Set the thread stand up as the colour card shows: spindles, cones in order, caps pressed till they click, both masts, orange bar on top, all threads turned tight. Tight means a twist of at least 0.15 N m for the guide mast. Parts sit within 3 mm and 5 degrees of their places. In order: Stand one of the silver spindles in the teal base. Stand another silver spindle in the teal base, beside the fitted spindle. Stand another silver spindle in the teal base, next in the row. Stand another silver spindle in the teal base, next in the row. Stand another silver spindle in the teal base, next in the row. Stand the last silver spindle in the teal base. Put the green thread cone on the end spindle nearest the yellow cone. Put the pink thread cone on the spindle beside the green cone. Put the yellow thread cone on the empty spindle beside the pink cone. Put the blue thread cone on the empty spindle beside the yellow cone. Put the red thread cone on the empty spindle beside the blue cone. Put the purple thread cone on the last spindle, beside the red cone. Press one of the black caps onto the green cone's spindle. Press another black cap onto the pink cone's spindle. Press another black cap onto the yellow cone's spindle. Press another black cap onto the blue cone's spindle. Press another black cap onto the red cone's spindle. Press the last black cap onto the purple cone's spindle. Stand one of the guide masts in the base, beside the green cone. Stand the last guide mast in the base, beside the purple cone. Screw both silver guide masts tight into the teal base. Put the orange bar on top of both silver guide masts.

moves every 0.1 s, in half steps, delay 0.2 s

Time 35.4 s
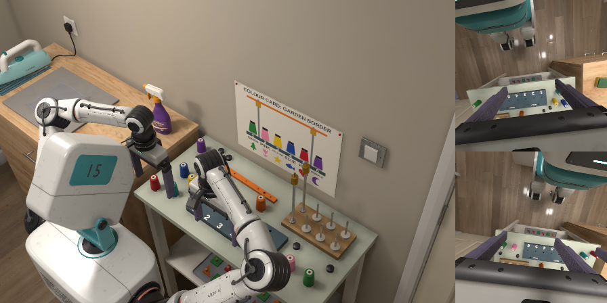C545 R473799474500600500425500566128e503745406 L424802521500600500425500566128e355748547

hold
B504500505
B513500516
B520500525
B518500522
B510500511
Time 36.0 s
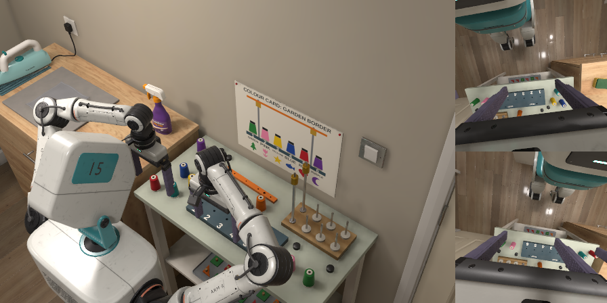C545 R473799479500600500423500564128e505745411 L424801524500600500423500563128e355748548

B511501504
B524501504
B539500508
B550500511
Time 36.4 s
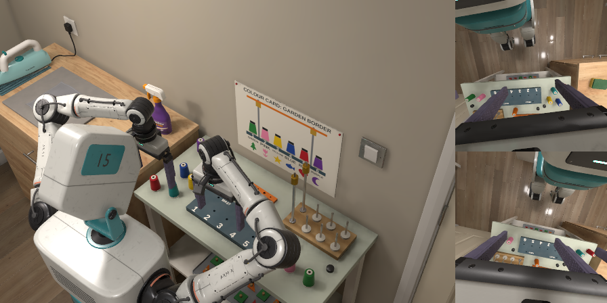C545 R476799487500600500421500561128e510745421 L424801530500600501421500561128e354748552

B555500513
B554501513
B547501511
B537500508
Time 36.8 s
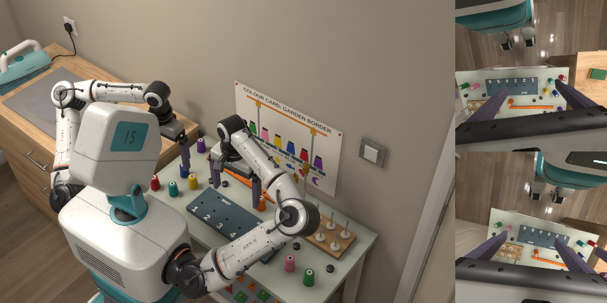C545 R488799508500600500419500558128e523745441 L435802550500600500418500558128e362748567

B522500505
hold
hold
hold
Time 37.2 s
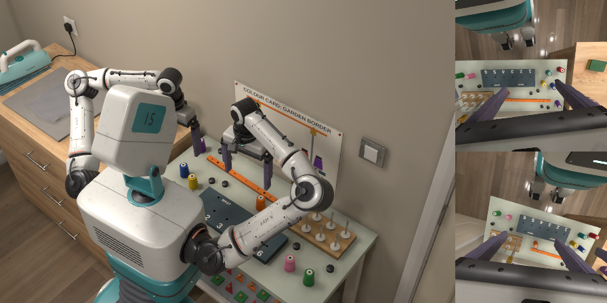C545 R495800522500600500417500556128e533745458 L441802563499600500417500556128e369748580

hold
hold
hold
hold
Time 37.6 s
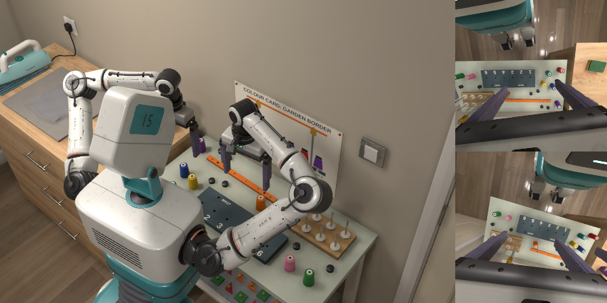C545 R494799521500600500417500556128e533745457 L441802561500600500417500556128e369748579

R511496500500500500460 L493488512500502500462
R525498502500500500460 L483480530501502498500
R543520505501500498460 L467488555503504497500
R561548505503498499500 L451504577505508498500
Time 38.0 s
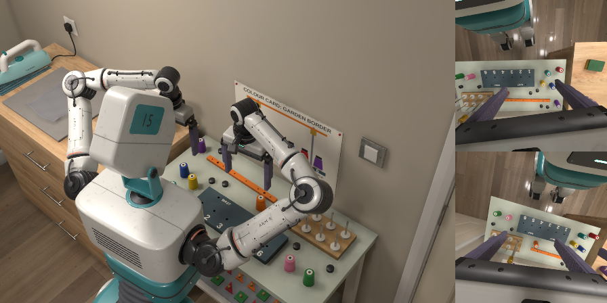C545 R496799521500600500417500556128e533745457 L439800564500600500418500557128e368748579

R571566505503498499460 L447516588503508497500
R576574505503498497460 L446520590503508497500e439538507
R576578505503498497460 L445522592505508498500e443534503
R576578505503498497461 L443522591505508498500e448536500
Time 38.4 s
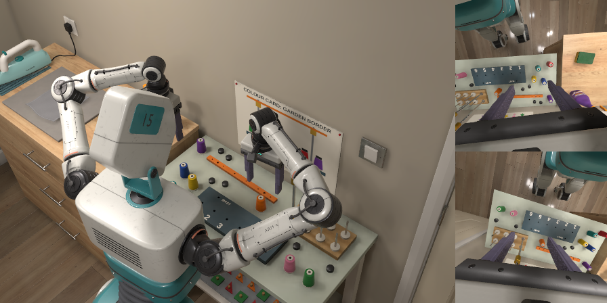C545 R510810522500600502417499555080e539753454 L429801581503600502421501561090e357754582

R575576507 L447526588505506498500
R575576507503500497500e515538485 L452528580505506498500
R576576505503498497500e512534486 L466528557504506500500
R578576506503498497500e512534487 L480526533
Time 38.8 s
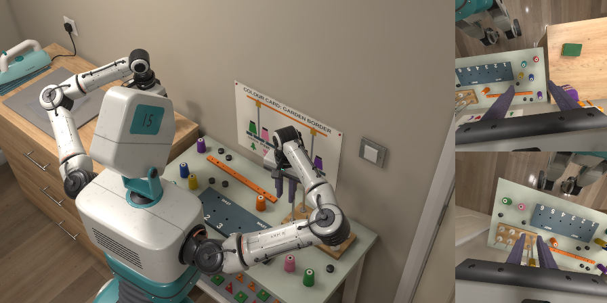C545 R527827523502600504416499554030e544763449 L417807600505600505424501566090e345763582

R578576506503500497500 L492516514
R576576505503500497500 L498504504
R571576505503498497500
R565572505503498497500
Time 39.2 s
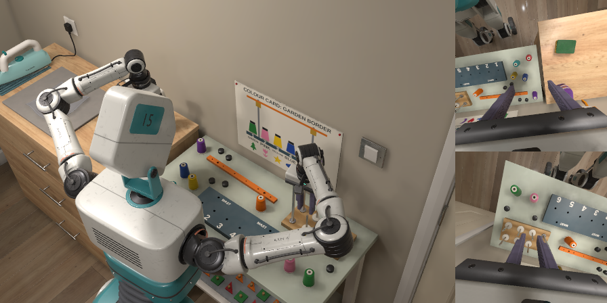C545 R544845524503600506416500554030e547771446 L413811607506600506426500567090e341767582

R544558503
R523542503 L500500500
R510522502e500502504
R502506501501500498500
